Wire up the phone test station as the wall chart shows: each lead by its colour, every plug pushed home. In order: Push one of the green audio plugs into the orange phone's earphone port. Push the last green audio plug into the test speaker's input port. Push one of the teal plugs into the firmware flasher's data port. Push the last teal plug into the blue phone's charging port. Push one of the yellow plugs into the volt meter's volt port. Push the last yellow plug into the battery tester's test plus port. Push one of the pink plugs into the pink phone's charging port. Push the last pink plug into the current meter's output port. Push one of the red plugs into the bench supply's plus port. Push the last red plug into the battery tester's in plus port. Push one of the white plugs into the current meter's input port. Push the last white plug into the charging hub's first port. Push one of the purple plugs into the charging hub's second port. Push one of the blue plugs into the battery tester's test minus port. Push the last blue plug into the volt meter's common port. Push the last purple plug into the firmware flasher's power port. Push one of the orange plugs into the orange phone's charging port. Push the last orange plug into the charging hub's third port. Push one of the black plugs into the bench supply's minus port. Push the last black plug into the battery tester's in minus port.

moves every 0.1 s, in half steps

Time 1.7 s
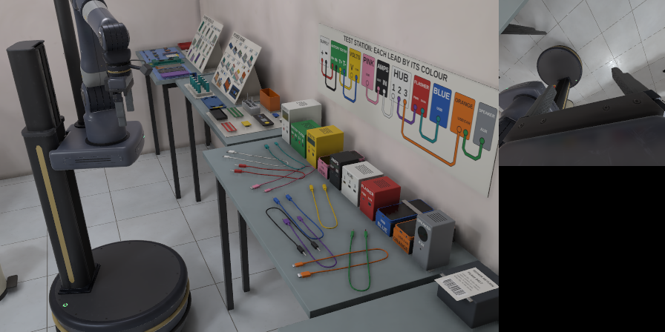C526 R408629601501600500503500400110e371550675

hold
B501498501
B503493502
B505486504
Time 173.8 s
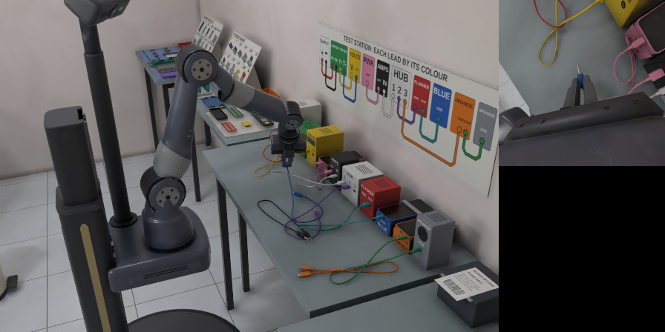C526 R527690640499591542600501500010e463588587

R500498558502548499500
R502498555502550499500
R501496553502552499500
R501498553500552500500
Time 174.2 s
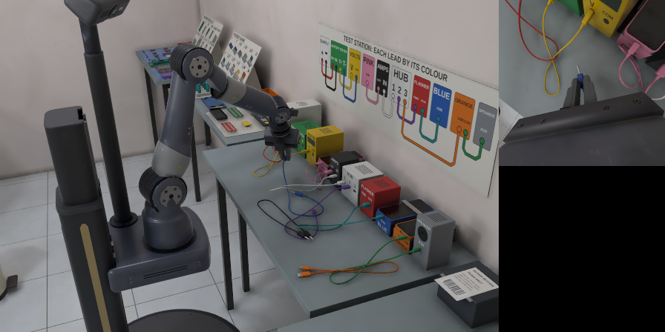C526 R527690653515591539593501463010e460588591

R500498551500552500500
R503498552502552499500
R502496550502552499500
R500498551500552500500
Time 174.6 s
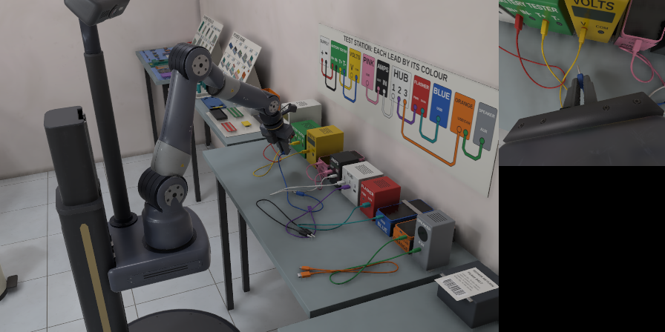C526 R528690664529591530572500430010e458589597

R502498555500550500500
R503498556503548501500
R506500561503548501500
R512506563502544499500
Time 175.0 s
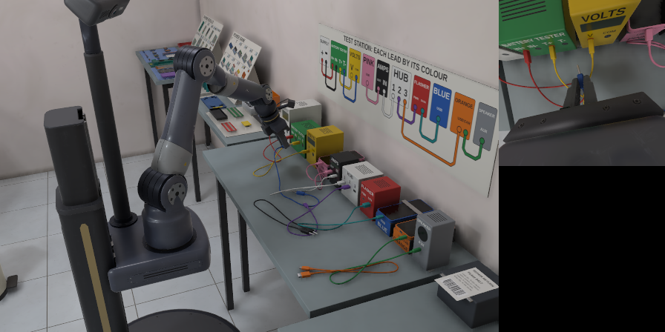C526 R529690678538591518543500410010e460593608

R525520553500528500500
R536528544500514500500
R533526527
R523516512
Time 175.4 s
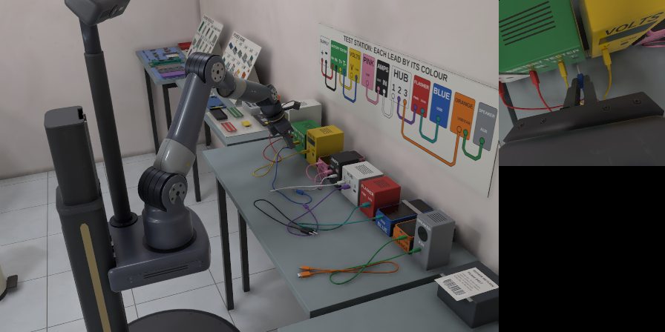C526 R535696686539591514534500406010e466600618

R513506502
hold
hold
hold
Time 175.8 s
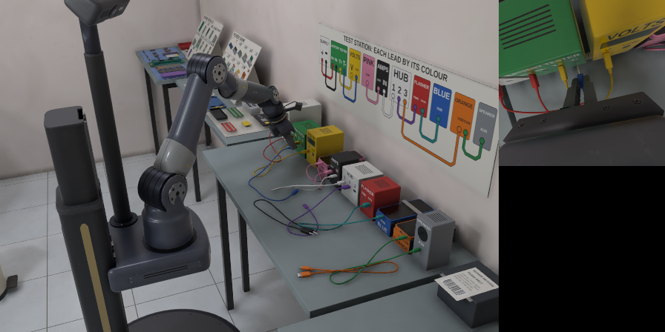C526 R536697686539591514534500406010e467601619

hold
hold
R502498499
R505498501
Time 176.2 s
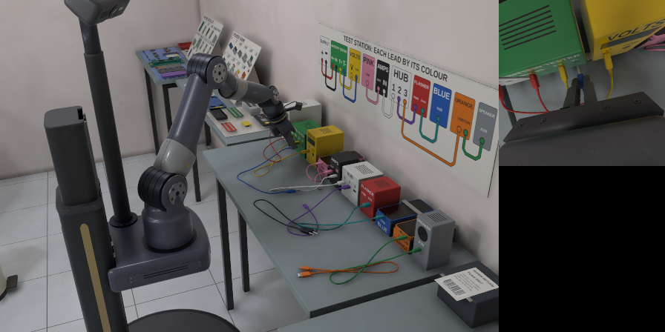C526 R536696686539591514534500406010e467601619

R512498504
R516498504502502499500
R518498503
R520500507
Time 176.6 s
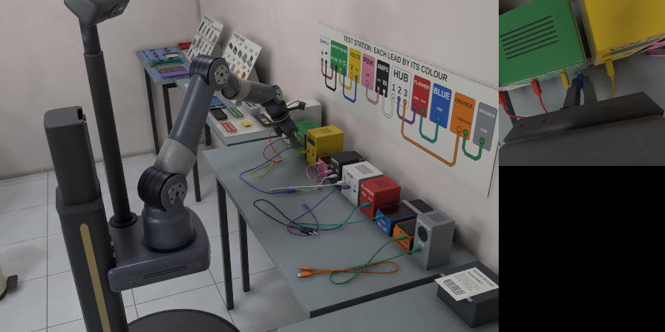C526 R540696687539591514533501406010e469603620

R526500508503498493500
R526500508503498489500
R524498509502500499500
R517496506499500510500
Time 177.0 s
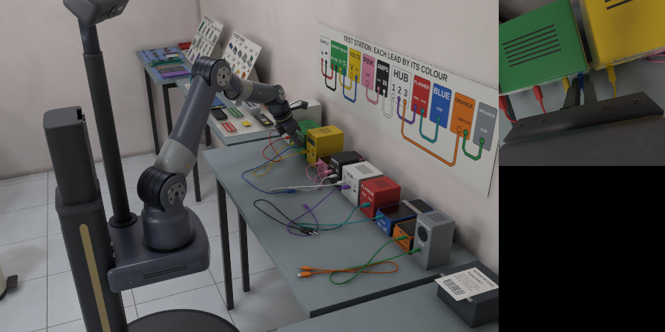C526 R542696688538591514533500406010e470604621

R516498504501498502500
R516500504504498491500
hold
R516500507503500493500
